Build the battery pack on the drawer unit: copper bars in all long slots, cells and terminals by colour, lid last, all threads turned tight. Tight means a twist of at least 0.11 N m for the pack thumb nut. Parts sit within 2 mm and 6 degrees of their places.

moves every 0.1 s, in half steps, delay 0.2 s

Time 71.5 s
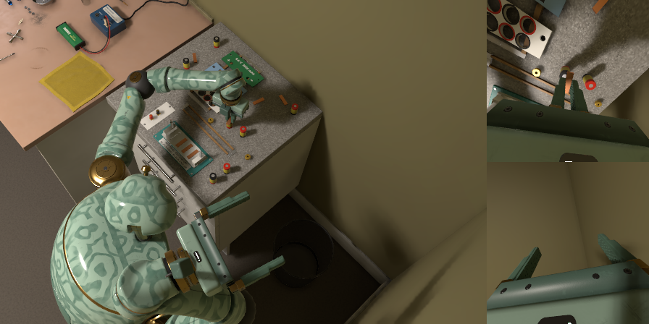C563 R515693317589489545545503411110e503760297 L498865474501600501586500450011e428826480

L375516470498524502497
L381516469498522502497
L400516473498520502497
L423518480498516502497
L452524488498510502497
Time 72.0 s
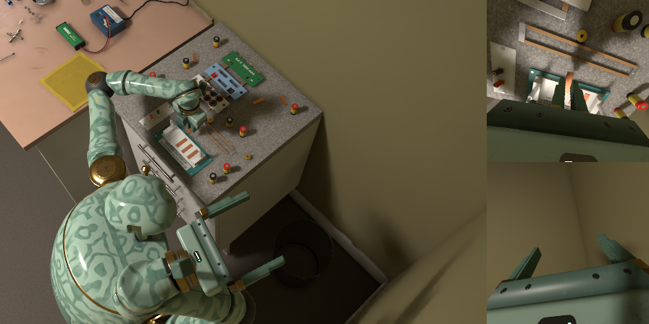C563 R515693317589489545545503411110e503760297 L466868465501600501574500432011e396828479

L477526495500504500497
L492518497500500500504
L498506498500500500500
hold
L500498500
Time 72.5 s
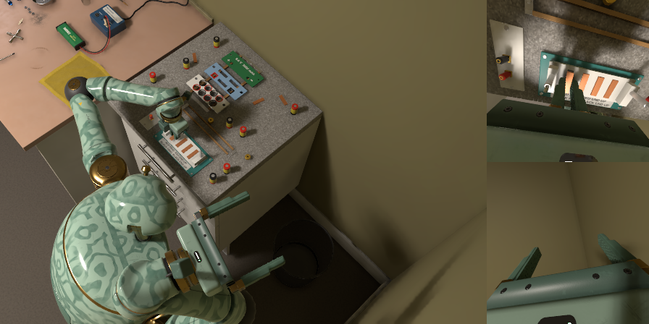C563 R516693317589489545545503411110e503760297 L454874462500600500568500427011e384829475

hold
hold
L500498500
hold
L500498500
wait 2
L500502502512500502500
L502504502523500503500
L502504500518500502500
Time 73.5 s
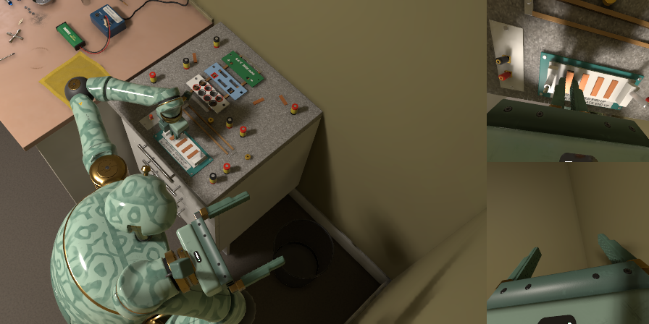C563 R515693317589489545545503411110e503760297 L455874463500600501568501427011e384828475

L500504498506500501500
L498504496
L497502494
L498502496494500499500
L498502498486500498500
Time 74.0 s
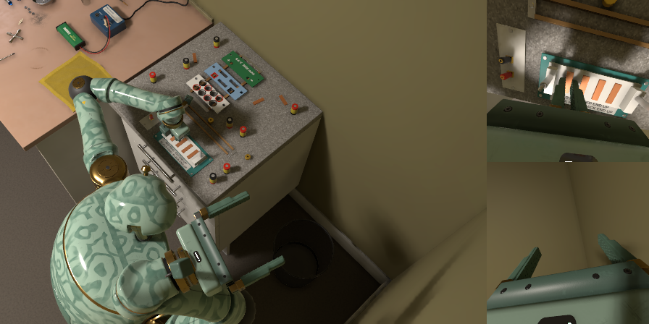C563 R515693317589489545545503411110e503760297 L455875462498599511568509427011e387829476

L498502498484500498500
L498502500488500498500
hold
L500500500498500498500
hold
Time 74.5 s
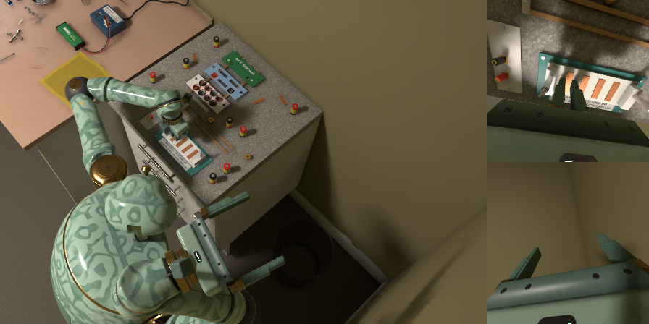C563 R516693317589489545545504411110e503760297 L455876462500600501568500427011e384829475

hold
L498502500500500500510
L498502500500500500505
hold
L500500500
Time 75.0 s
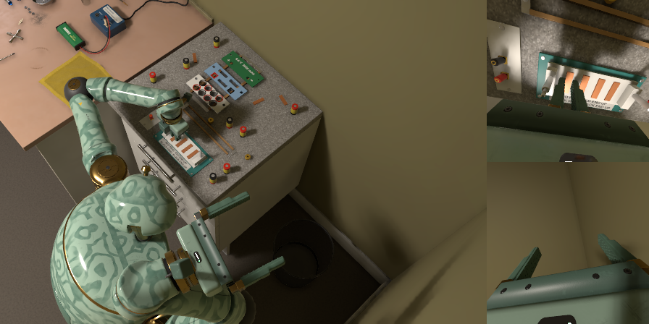C563 R515693317589489545545504411110e503760297 L455876462501600500568500427019e384829474

L500498500
L500484500
L500462500
L500430500
L500412500500502502500
L503428508500508502500
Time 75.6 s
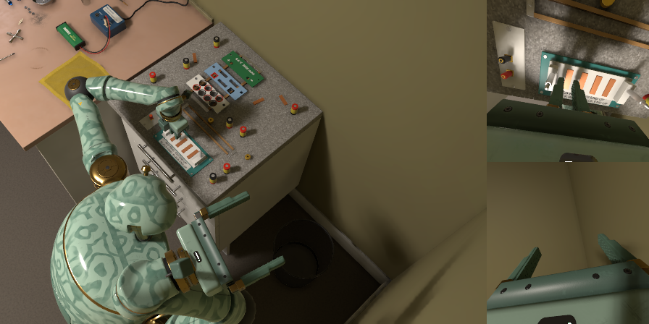C563 R515693317589489545545503411110e503760297 L455870463501600500568500427016e384828475

L510460519500518500540
L521484538500536500540
L529496555500554502540
L537506568502566502522
L540514574502570500500
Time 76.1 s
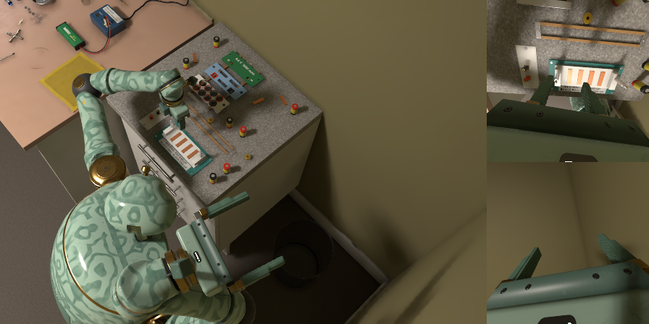C563 R515693317589489545545503411110e503760297 L458857468501600500552500415064e390827477

L540518576502572500500
L540518576502572500500e540494511
L542516575502574500500
L542516575502574500500
L540518574502572500500
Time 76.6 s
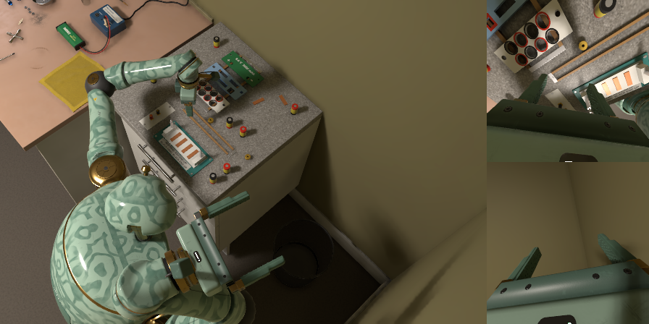C563 R515693317589489545545503411110e503760297 L469861488500600499489499401077e399827480

L537518572502570500500
L532518562502560500500
L526520547502546500500
L516524528502528500500
L506526513502512500500
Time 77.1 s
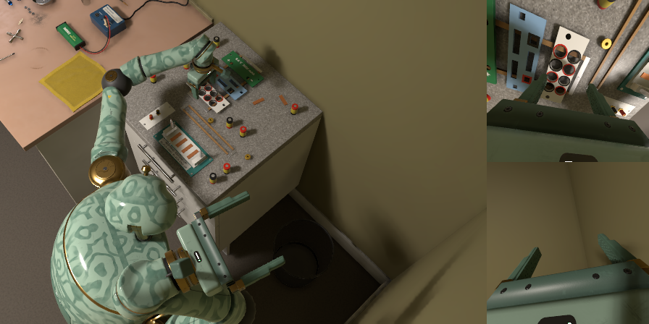C563 R516693317589489545545503411110e503760297 L479866506500600499434499425077e412826481

L501518504
L500506500502500498500
hold
hold
L500516498500502500494
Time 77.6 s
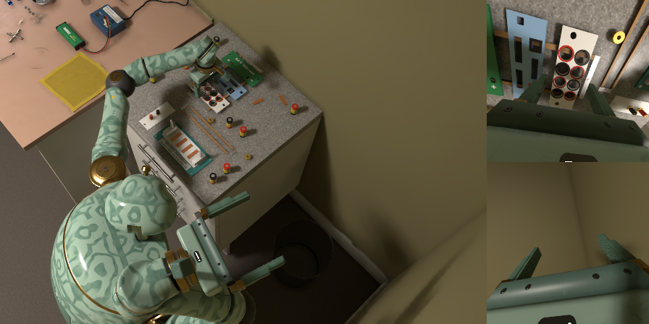C563 R516693317589489545545503411110e503760297 L480871509500600500427500431077e415827481

L502532498
L502532498
L500522498
L498512498
L500504500500500500480
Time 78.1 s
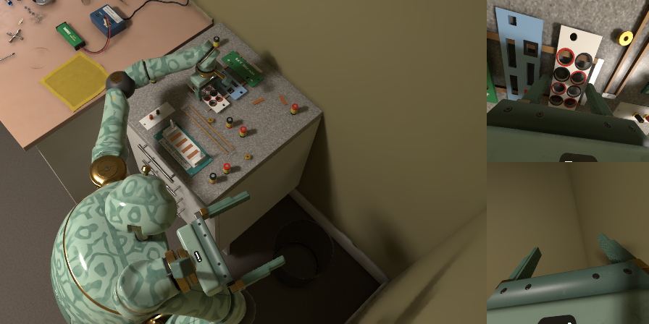C563 R516693317589489545545503411110e503760297 L481877508500600500427500432071e414829481

L500500500
hold
hold
L498496498
L494482487
L490464471
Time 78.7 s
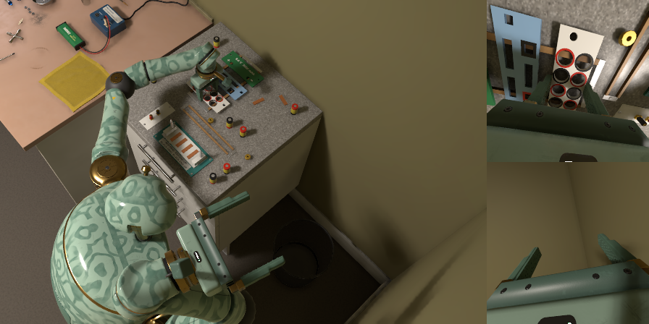C563 R515693317589489545545503411110e503760297 L481878508500600500427500432060e414830481

L481446444
L474438423
L468444405
L464452396
L462458392
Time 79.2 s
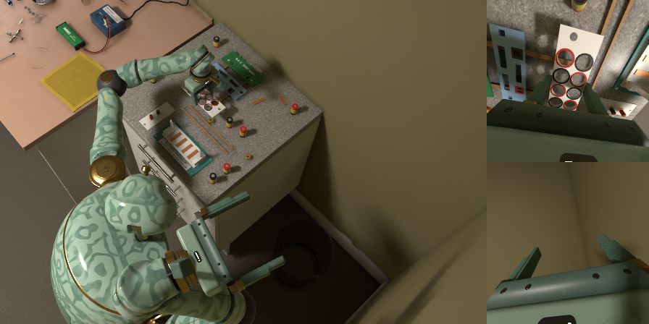C563 R515693317589489545545503411110e503760297 L476866495501600501427501432060e408827481

L462462392
L464476394
L465490398
L471498413
L477500432
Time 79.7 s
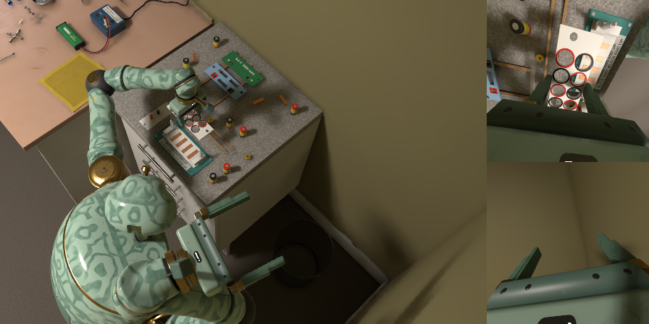C563 R515693317589489545545503411110e503760297 L467857467500600501427501432060e400826480

L486508457
L493514479
L497510492
hold
L500500500
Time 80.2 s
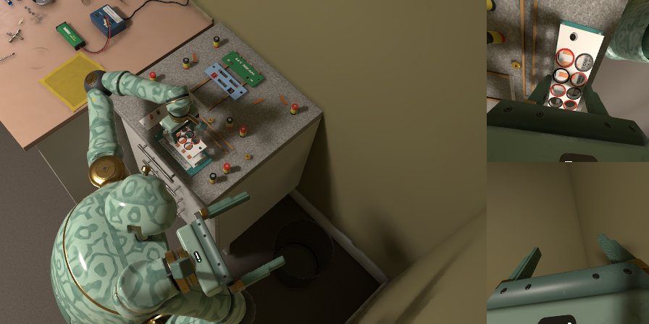C563 R516693317589489545545503411110e503760297 L462860454500600501427500432060e399826479

hold
L500500500498500500500
L498506500495500505500
L498512502491500511500
L500516502488500514500
L500514502488500514500
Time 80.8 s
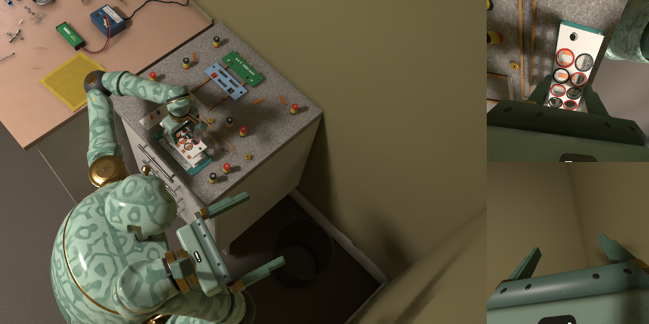C563 R515693317589489545545503411110e503760297 L462860454498600498427498432060e399826479

L500510500
L500506498
L498504496
L496502497
L496502497505500495500
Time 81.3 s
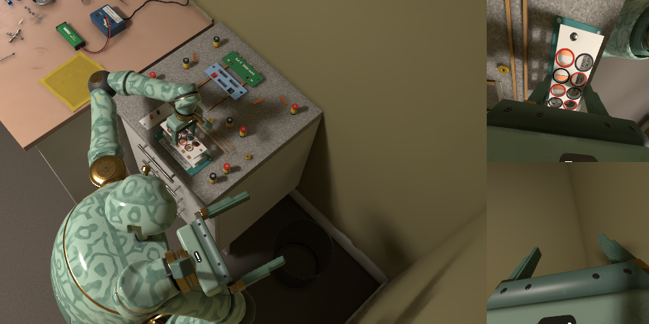C563 R515693317589489545545504411110e503760297 L463864455490599491427486433060e401827480

L500502498511500489500
L500502500512500486500
L500500500510500487500
L500500500
L500500500502500498500
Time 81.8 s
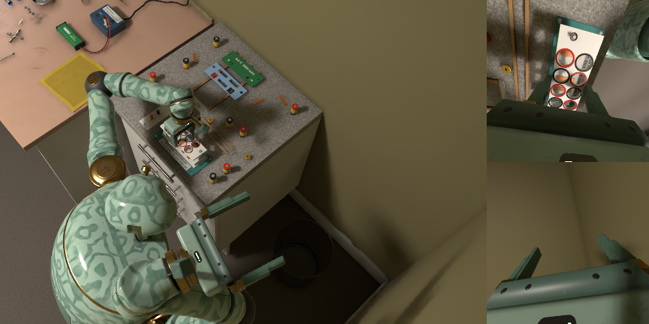C563 R515693317589489545545504411110e503760297 L462865454496600497427496432060e398827479

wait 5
L498500500
hold
hold
L498512498
L498524498
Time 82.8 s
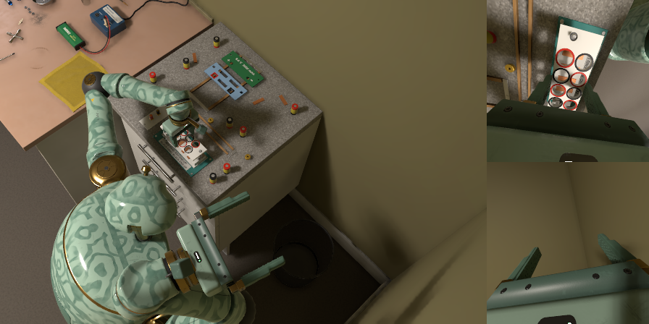C563 R516693317589489545545504411110e503760297 L462865455500600500427500432060e397827479

L498528500
L500526500
L500520500
L500510500
L498504498
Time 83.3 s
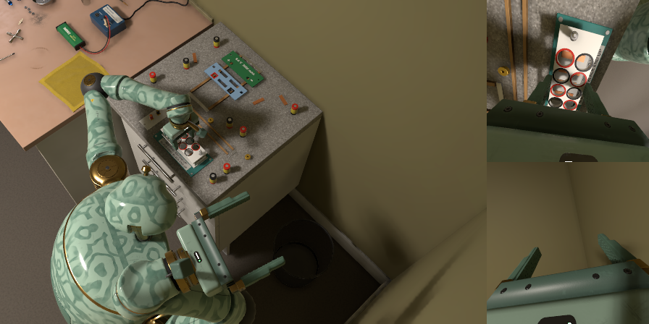C563 R516693317589489545545504411110e503760297 L462871454500600500427500432060e396829479

L498502498500500500510
L498502500500500500509
L500500500
hold
L500496498
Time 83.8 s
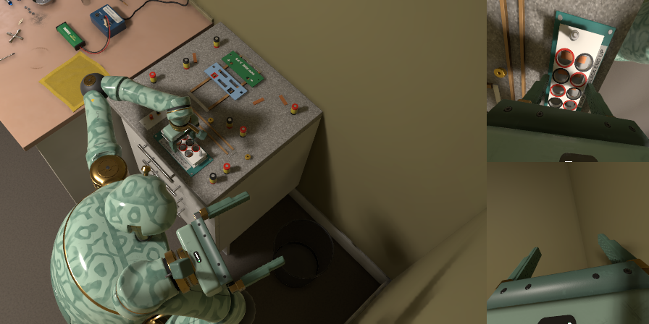C563 R515693317589489545545503411110e503760297 L462873455500600500427500432069e395829479

L500482500
L502464500500498500500
L509450493500494500500
L524446485500486500468e540482511
L547450472500472500500
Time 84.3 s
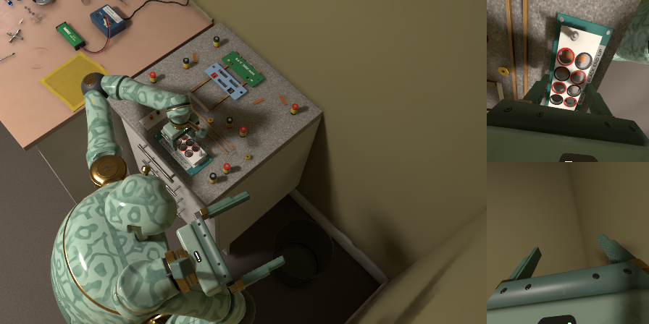C563 R515693317589489545545503411110e503760297 L462869455500600500427500432069e396828479

L569460459500458500500
L584478449500450500500
L590494446500446500500
L592506444500446498500
L588514446500446498500
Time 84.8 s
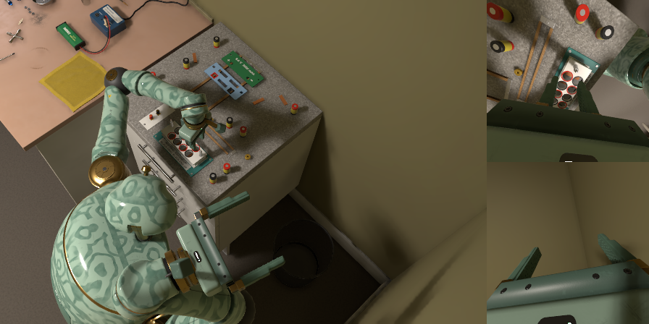C563 R515693317589489545545503411110e503760297 L477858446499600500450500413037e418824481

L575516456500454498500
L556518467500466498500
L534524480500480498500
L515528490500490498500
L504518498
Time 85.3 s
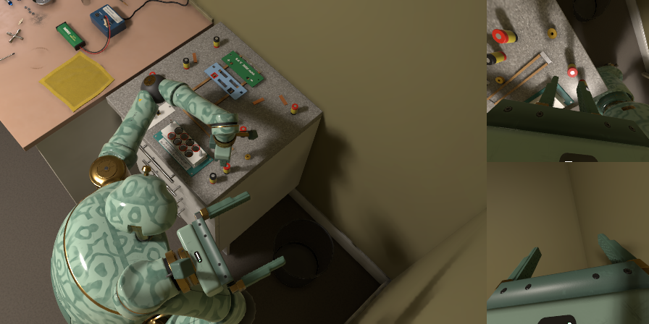C563 R516693317589489545545504411110e503760297 L498861433499600500492500400037e444826476

L500506500500500498500
hold
hold
L498516498500500500497
L498534498
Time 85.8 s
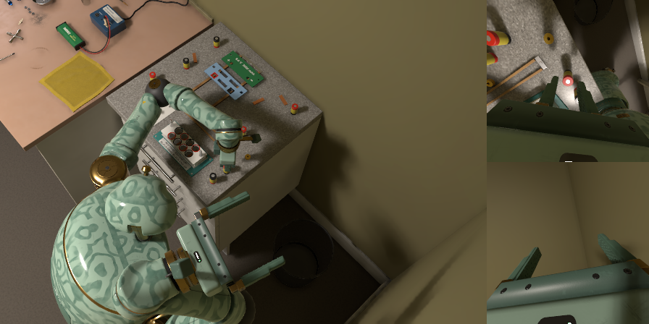C563 R515693317589489545545503411110e503760297 L500865432500600500496500400037e446829476

L498534498
L498522498
L498512500
L500506500500500500484
hold
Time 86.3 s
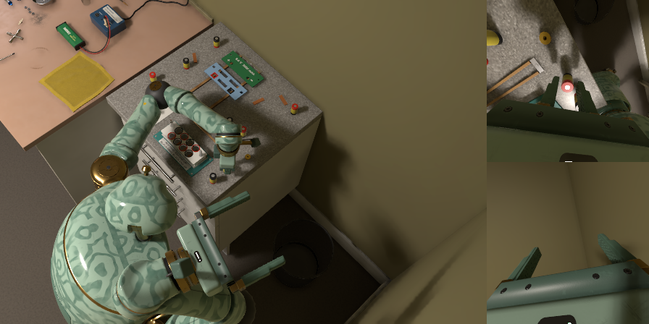C563 R516693317589489545545503411110e503760297 L500871432500600500496500400034e445833476

hold
hold
L498496500500500498494
L496482501
L491462505500500500500
L470430518
